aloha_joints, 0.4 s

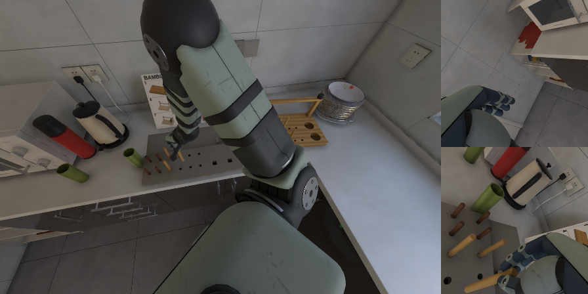R joints 142 -7 -5 129 -11 24 -4, 466 -180 975, 0 0 -100, 99 12 0, 4, tips 13 31 104, 20 47 105, 6 49 104, -8 35 47. L joints 157 -8 -58 121 -31 -10 6, 410 457 1154, 1 0 -100, -82 -58 0, 81, tips 13 10 103, 18 -89 104, 3 -89 105, -11 -90 102. Torso joints 781. Base. Head -48 56. Camera 101 -51 1502, 37 -41 -83, -74 -67 0
[2.742, -0.141, -1.010, 2.106, -0.539, -0.177, 0.103, 1.00, 0.013, 0.010, 0.103, 0.018, -0.089, 0.104, 0.003, -0.089, 0.105, -0.011, -0.090, 0.102, 2.486, -0.124, -0.079, 2.254, -0.194, 0.412, -0.076, 0.05, 0.013, 0.031, 0.104, 0.020, 0.047, 0.105, 0.006, 0.049, 0.104, -0.008, 0.035, 0.047, 0.781, 0.000, 0.000, 0.000, -0.837, 0.986]

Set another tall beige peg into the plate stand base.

[2.742, -0.141, -1.010, 2.105, -0.539, -0.177, 0.103, 1.00, 0.013, 0.010, 0.103, 0.018, -0.089, 0.104, 0.003, -0.089, 0.105, -0.011, -0.090, 0.102, 2.540, 0.021, -0.272, 2.260, -0.183, 0.354, -0.072, 0.00, 0.013, 0.036, 0.102, 0.019, 0.044, 0.104, 0.005, 0.046, 0.103, -0.008, 0.036, 0.047, 0.781, 0.000, 0.000, 0.000, -0.835, 0.986]
